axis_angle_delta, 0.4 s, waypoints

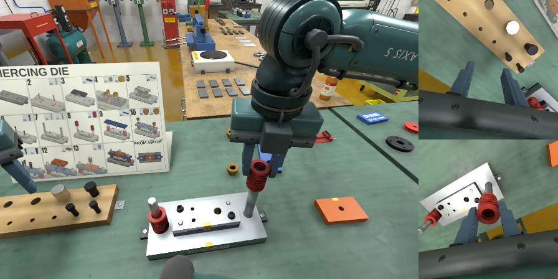R 317 -127 181, 1 0 -100, -25 -97 0, 33. L 347 297 150, 1 1 -100, 49 -87 0, 44. Base. Head -8 40. Camera 114 -12 428, 76 -11 -64, -14 -99 0

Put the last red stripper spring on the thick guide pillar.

right position: 0.0 -0.1 -0.8; rotation: 0.48 -0.76 -0.43 0.1; gripper: 0.0
left position: 0.0 0.0 0.0; rotation: 0.51 -0.86 0.04 0.1
base: 0.0 0.0 0.0
head: 0.1 0.0
